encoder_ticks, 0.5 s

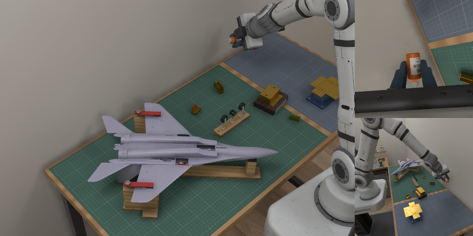R joints 13 23 110 55 12 40, 680 -109 126, 65 2 -76, -73 25 -63, 24. Torso joints 397. Camera -315 817 1131, 57 -40 -72, -57 -82 0
2201,2311,3300,2674,2184,2501,24,397

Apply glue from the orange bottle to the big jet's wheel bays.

2376,2438,3184,3006,2481,2548,21,396
